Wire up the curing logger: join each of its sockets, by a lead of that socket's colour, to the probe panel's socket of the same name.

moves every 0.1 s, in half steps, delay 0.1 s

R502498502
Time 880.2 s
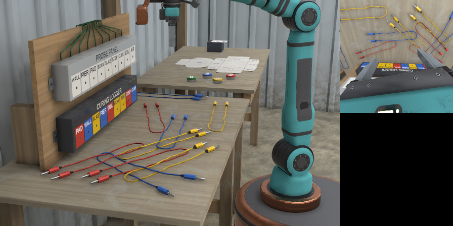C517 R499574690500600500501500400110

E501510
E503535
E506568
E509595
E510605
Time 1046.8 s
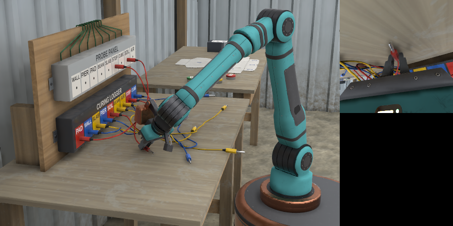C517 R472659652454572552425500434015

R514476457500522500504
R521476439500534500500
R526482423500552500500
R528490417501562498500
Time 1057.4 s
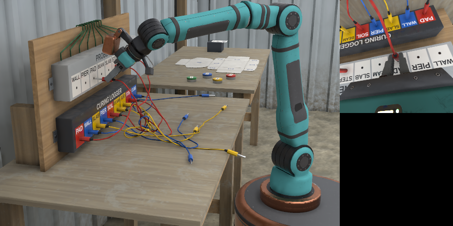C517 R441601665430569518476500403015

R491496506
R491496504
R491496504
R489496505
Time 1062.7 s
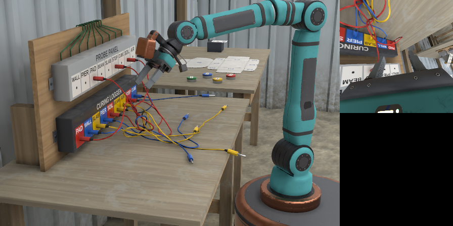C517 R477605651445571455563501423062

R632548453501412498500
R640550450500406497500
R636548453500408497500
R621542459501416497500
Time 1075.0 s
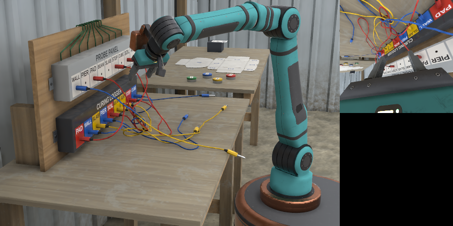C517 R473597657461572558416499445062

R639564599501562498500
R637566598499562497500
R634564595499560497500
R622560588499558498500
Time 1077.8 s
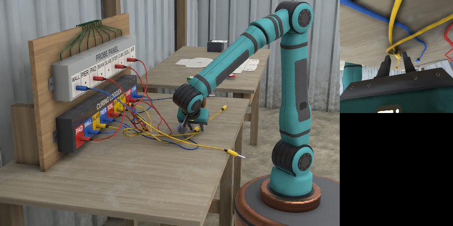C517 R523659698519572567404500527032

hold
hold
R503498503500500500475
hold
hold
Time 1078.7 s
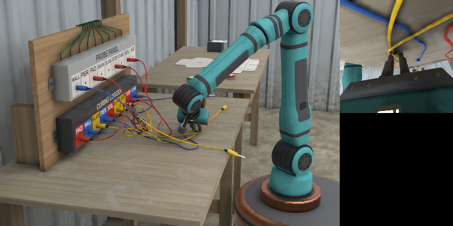C517 R523659699519572567404500527015

R502486501
R504476505
R505468509
R503464512
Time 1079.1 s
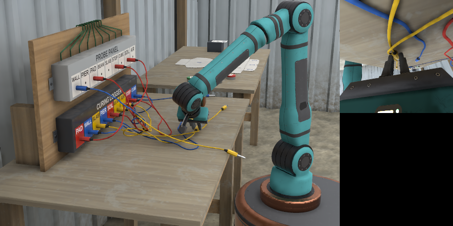C517 R523656699519572567404500527015

R504466513
R505474509
R504484507
hold
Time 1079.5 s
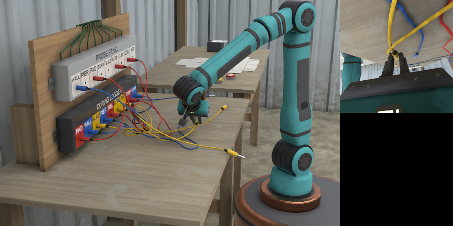C517 R524651701519572567404500527015

hold
hold
R507492519502500499500
R513484538504498499500
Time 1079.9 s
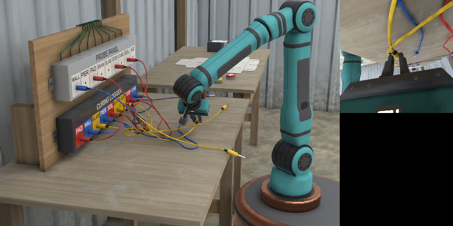C517 R524651701519572567404500527015

R522472569508494498500
R526464590510490497500
R528458611514486498500
R528452619514482498500
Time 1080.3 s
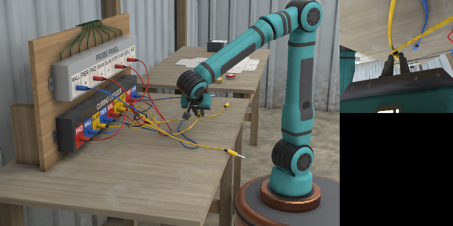C517 R526646713517569571403500524016

R529450625514478497500
R521448624514474497500
R512446622512468500500
R505442620512464500500
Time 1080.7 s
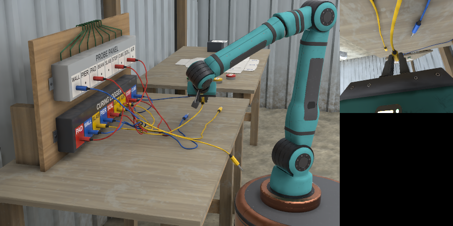C517 R531637737507562578400500508015

R495434615510456501500
R483430608508448502500
R462422597504436502500
R446414580502428502500
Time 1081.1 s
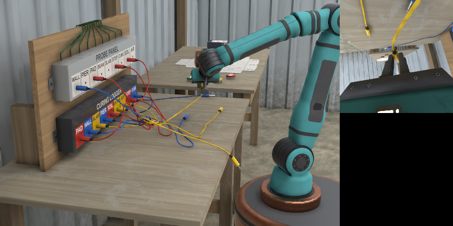C517 R528626756483559579402500479015

R428410560500422500500
R416410541496418499500
R407418524495420497500
R400424515494424498500
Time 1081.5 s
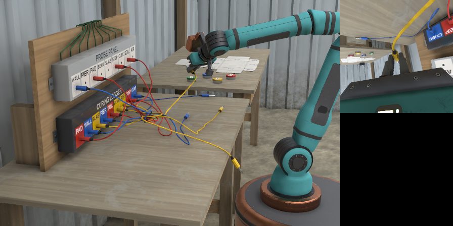C517 R514611765451562561423501436015

R391436506493430496500
R381446501493436493500
R374460495494442492500
R371472492495450492500
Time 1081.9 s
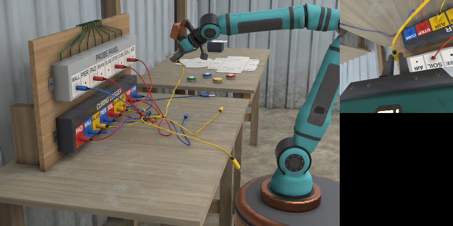C517 R494602766435567535453501412015

R380482495495462491500
R392488501497472493500
R414492504497484497500
R441494507498490501500
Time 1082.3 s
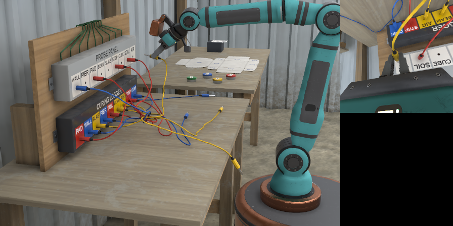C517 R474600765433571520471500404015

R468494505
R487496504
hold
hold
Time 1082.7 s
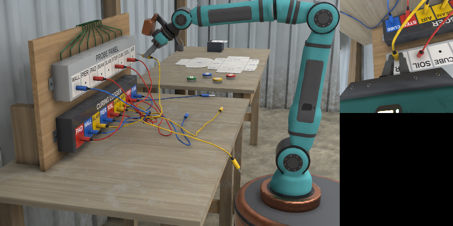C517 R470599766432571519473500404015

hold
hold
hold
R501496498
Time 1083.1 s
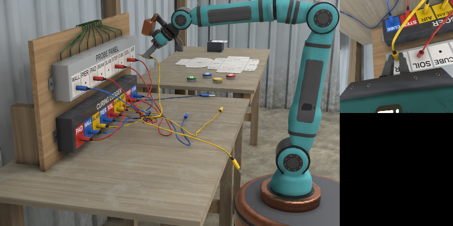C517 R470599766432571519473500404015

hold
R501498498
hold
hold
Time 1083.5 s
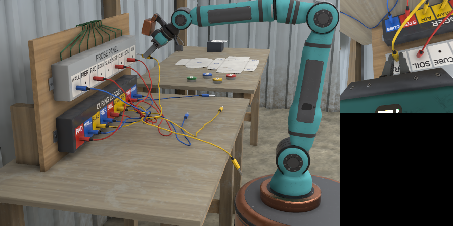C517 R470599766432571519473500404015

hold
R502498499498498494500
R502498499497498488500
R502500499497496480500
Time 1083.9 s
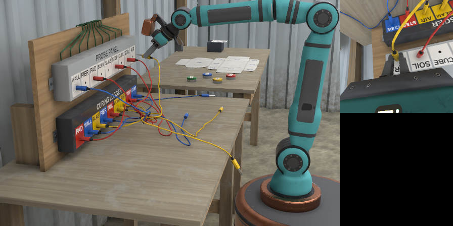C517 R470600766434573518474500404015

R504500499496494476500
R504502499496494478500
R502500500496496484500
hold
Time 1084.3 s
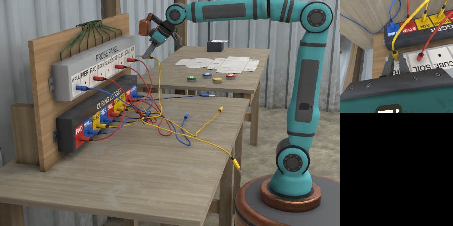C517 R470600766443581514477500403015

hold
R504498499500500498500
hold
hold
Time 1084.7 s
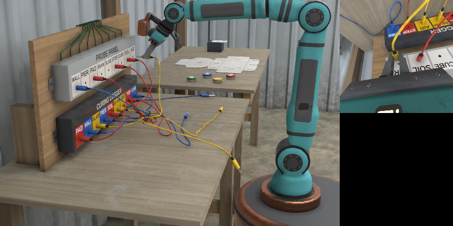C517 R470600766444582514477500403015

hold
R500498500
R496498501500498502500
R492498502
R490498502
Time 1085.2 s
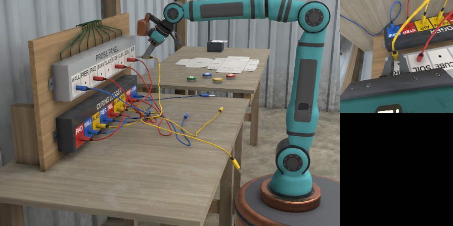C517 R469600766444582513477500403015

R488498503
R489498505
R489496505
R491496504
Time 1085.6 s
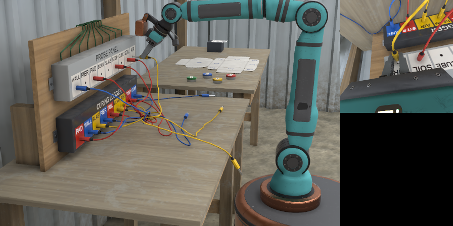C517 R467601767444582513478500403015

R490496502500500502500
R490496502501500504500
R488496503502500508500
R490496502503500512500
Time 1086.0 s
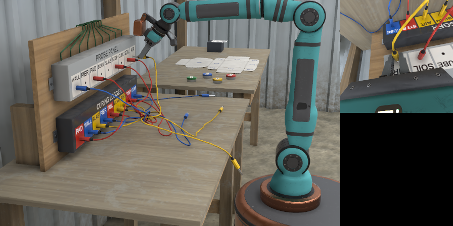C517 R464600767443581514477500403015

R490496502503500514500
R490494502503500514500
R488494503503500514500
R486494503503500514500
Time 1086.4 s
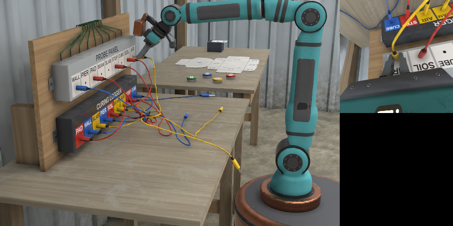C517 R463600768438577515477500403015

R486496503503500514500
R486496503
R484498504502498508500
R482498504
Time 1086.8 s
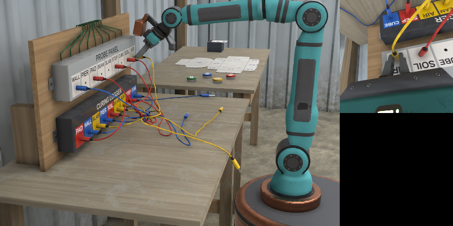C517 R461600768434573516477500403015

R481500505
R481500505501500504500
R481500505
R481500505
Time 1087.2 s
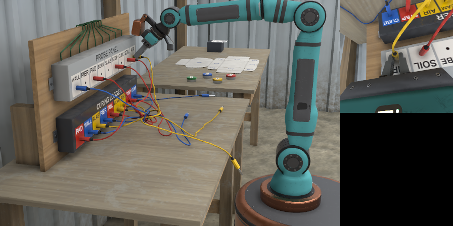C517 R459600769433573516477500403015

R502498500500500500500
R502498500500500502500
hold
hold
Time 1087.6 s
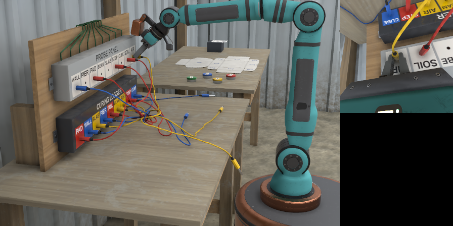C517 R459600769434573516476500403015

R500498500500498502500
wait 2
R501500498
R503498497501498504500
R505498497
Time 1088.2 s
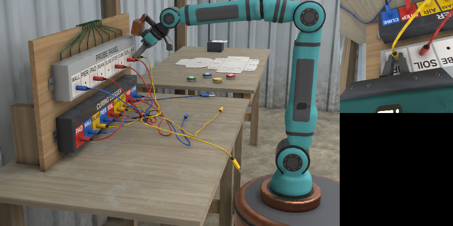C517 R459600769433573516477500403015

hold
hold
R502496500500500500500
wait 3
R502498500500500500540
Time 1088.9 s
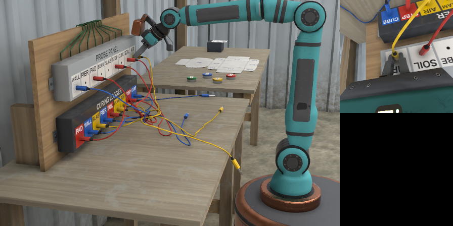C517 R459600769432572516477500403015

R503498497500500500540
R503498497500500500537
hold
R502496500
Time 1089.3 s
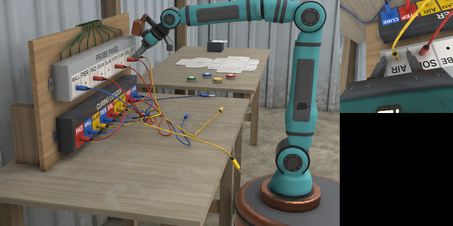C517 R459600769433572516477500403062

hold
R504496499
R515482494500502500500
R532466486500508500500
R556454466500522500500
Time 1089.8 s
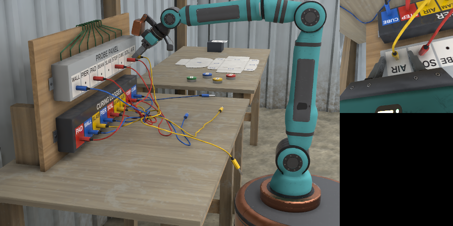C517 R460599768433572517476500403062

R574460444500538500500
R585484425500552500500
R589510417500560500500
R592538412500564500500
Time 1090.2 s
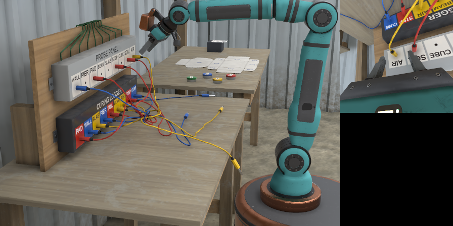C517 R473594758438572532454500411062

R597556409500566500500
R601572408500568500500
R603582409501568499500
R600582415500564497500
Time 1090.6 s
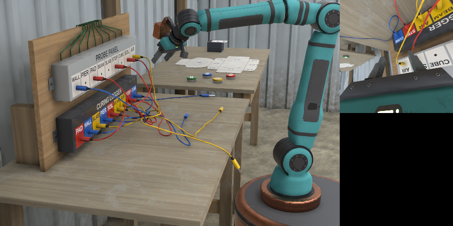C517 R488602744453572551426499432062

R592576423500560497500
R574560439499550497500
R552544456499540497500
R531526476499526497500
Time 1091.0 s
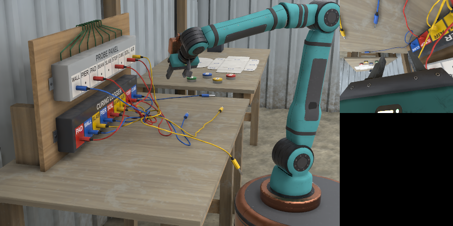C517 R505616730476571566406499466062

R516514489497514497500
hold
hold
hold
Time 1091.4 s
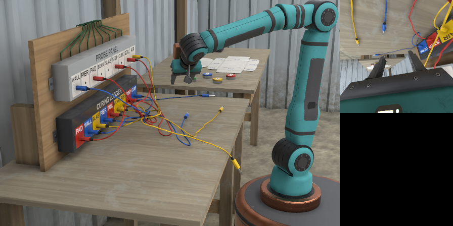C517 R507619727482572567403500475062

hold
R502498501
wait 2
R512500524500502500481
R524502552
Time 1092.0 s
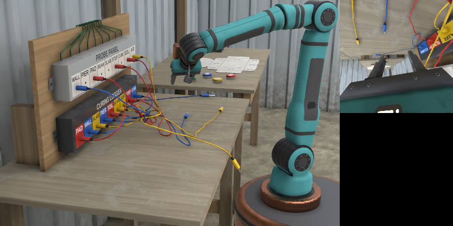C517 R508619728483572567403500475052

R535506586499504502500
R537514606500504502500
R521536613500504500500
R500560601500506500500
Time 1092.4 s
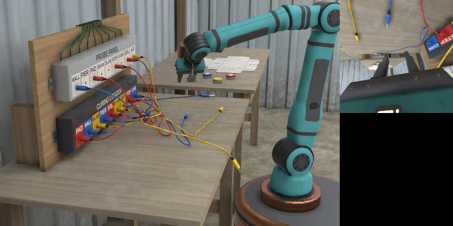C517 R513621742484572567403500477043

R487588563
R487608520502504500500
R498616479
R505616456
